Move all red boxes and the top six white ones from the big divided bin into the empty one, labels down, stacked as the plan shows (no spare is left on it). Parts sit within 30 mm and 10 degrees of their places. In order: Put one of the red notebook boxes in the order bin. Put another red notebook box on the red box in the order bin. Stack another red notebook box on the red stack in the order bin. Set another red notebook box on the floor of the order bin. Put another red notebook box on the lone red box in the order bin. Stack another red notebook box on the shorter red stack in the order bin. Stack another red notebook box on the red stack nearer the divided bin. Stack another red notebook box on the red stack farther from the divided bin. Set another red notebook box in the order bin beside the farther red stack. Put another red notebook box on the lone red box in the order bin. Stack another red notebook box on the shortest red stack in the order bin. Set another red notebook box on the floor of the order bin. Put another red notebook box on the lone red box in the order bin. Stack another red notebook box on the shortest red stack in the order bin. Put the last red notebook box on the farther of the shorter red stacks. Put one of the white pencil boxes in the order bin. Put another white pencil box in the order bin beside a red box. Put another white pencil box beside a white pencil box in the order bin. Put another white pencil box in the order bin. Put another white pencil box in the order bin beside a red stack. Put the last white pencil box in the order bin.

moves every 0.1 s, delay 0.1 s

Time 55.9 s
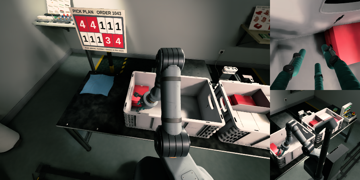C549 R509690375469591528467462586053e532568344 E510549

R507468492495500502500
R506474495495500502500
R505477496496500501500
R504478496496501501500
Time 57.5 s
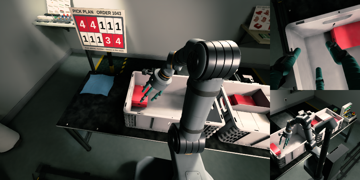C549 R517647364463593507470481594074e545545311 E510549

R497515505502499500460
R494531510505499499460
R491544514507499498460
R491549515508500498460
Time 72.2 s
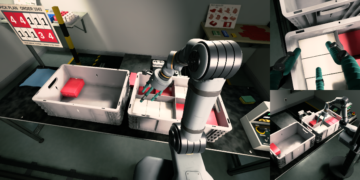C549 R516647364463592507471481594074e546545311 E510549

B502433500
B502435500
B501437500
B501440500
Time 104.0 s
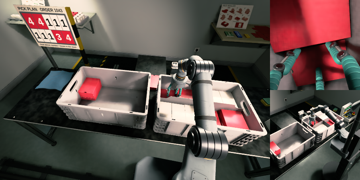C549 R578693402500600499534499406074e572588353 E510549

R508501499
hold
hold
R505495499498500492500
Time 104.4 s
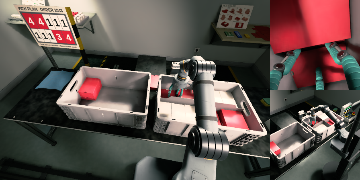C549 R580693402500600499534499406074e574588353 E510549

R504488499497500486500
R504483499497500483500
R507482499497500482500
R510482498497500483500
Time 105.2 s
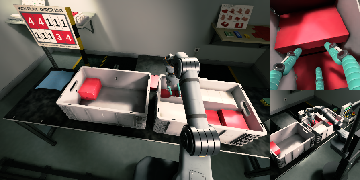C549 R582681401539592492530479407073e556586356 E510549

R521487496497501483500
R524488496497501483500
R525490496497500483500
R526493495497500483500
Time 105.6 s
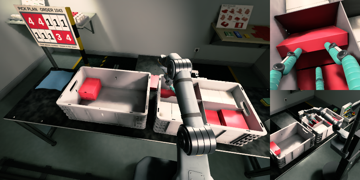C549 R589675400560579488523468408073e550589358 E510549

R526494495497500483500
R517493497498500486500
R505492499498500491500
R500493500499501495500
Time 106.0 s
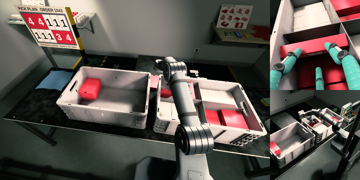C549 R597671399577563485515460409073e546594359 E510549

hold
hold
hold
hold
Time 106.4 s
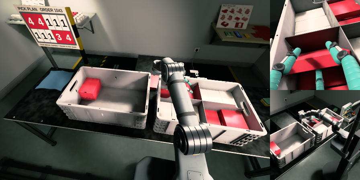C549 R597669398579559484512459410074e545596360 E510549

R502503500501500504500
R504506500502500508500
R507507499502500510500
R506507498501500511500
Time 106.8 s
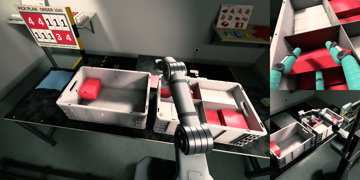C549 R598670398576564485515461409074e547594359 E510549

R505508499501500511500
R504510500502500510500
R503511499502500510500
R503509499502500509500
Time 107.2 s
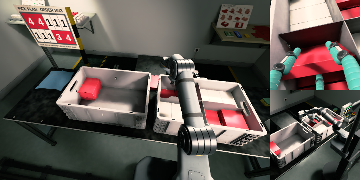C549 R600674398565575487521466408074e554589357 E510549

R502505500501500506500
hold
hold
R500500500
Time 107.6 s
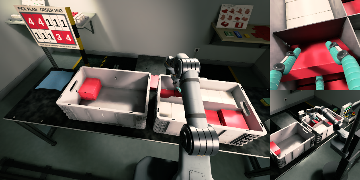C549 R601676398558580488523469408074e558588356 E510549

R500500500501500500460
R500500500500500500460
R500500500500500500460
R500500500500500500460
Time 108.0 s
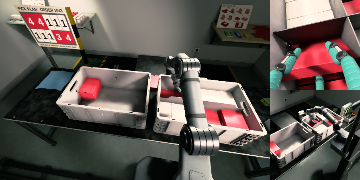C549 R601676398558581488523469408069e558587356 E510549

R501500500500500500460
R501500500500500500461
hold
hold
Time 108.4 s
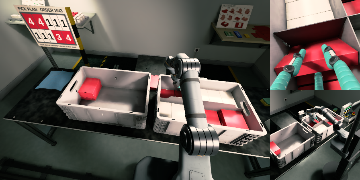C549 R601676398558580488523470408047e558587356 E510549

R499499500
R497491500
R495480501
R494472501
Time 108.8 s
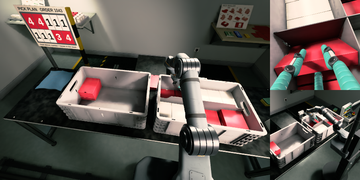C549 R601675398558580488523469408046e557586356 E510549

R495469501
R497461500
R499452500
R499446500
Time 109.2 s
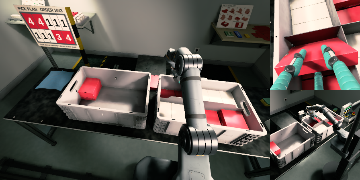C549 R598661398558581488524470408045e556579352 E510549

R497444499
R492447494
R486453486
R476470473500499498500
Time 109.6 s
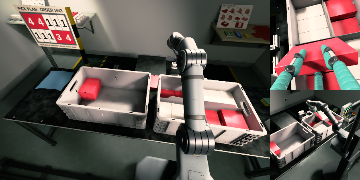C549 R596638397557581489524470408045e554571347 E510549

R467488462
R464498457499499499500e488473466
R463501456
R466503457498500501500
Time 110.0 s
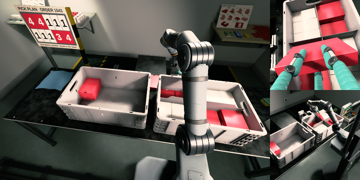C549 R584630383559580491526471408045e549557334 E510549

R466503459
R472502467499500501500
R479501476
R490501487
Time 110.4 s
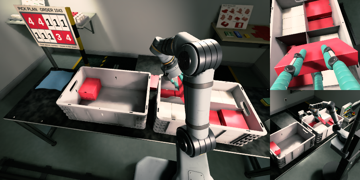C549 R571631367559580491527470408045e544550322 E510549

R497501495
hold
hold
B500501500
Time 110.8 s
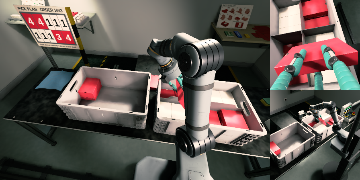C549 R568631363558581490526470408045e543549320 E510549

B499507500
B499517500
B500529500
B499541500
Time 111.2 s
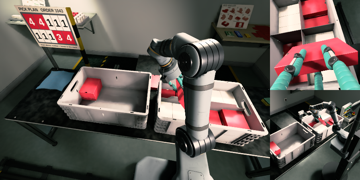C549 R568631364558581490526470408045e542549320 E510549

B498550500
R498499499500500499500 B498557499
B498562499
B498565500
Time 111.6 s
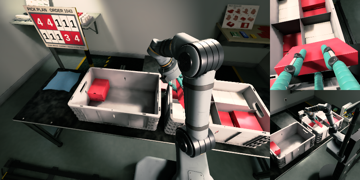C549 R568631363558581490526470408045e543549320 E510549

B498565500
R499499500 B498563500
B498558500
B498550500
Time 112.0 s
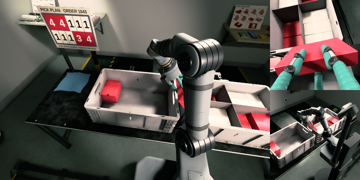C549 R568631363559580490526469408045e543549320 E510549

B499541499
B499531499
B499520500
B500508500
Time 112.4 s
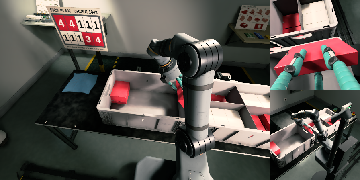C549 R568631363559580490526469409045e543549320 E510549

hold
hold
R504511497 B500501500
R505525495500500501500
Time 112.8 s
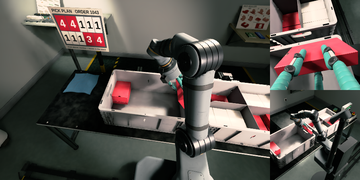C549 R568631363558581490526469408045e542549320 E510549

R504538494
R503546493
R501550493
R500551494
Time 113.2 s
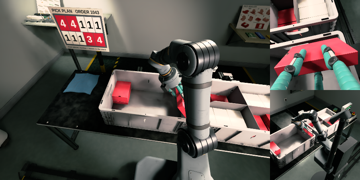C549 R570647361558581490526469408045e543552324 E510549

R500551496
R501550497
R501544499
R501538499
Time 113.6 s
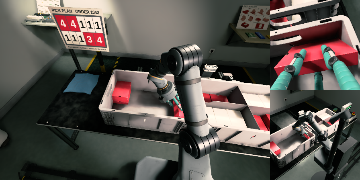C549 R571669359559580490526469408045e539562336 E510549

R501529499
R501522499
R502519499
R502518499
